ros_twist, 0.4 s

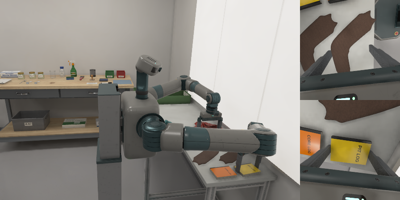R 679 -114 797, 0 0 -100, 100 8 0, 124. L 522 105 907, 0 0 -100, -100 0 0, 128. Base. Camera -121 -999 1536, 20 93 -31, 98 -20 4

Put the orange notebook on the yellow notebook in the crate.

right_twist: {linear: {x: -0.003, y: -0.001, z: 0.042}, angular: {x: 0.00, y: 0.00, z: 0.00}}
right_gripper: {position: 0.112}
left_twist: {linear: {x: 0.000, y: 0.000, z: 0.000}, angular: {x: 0.00, y: 0.00, z: 0.00}}
left_gripper: {position: 0.128}
cmd_vel: {linear: {x: 0.000, y: 0.000}, angular: {z: 0.000}}
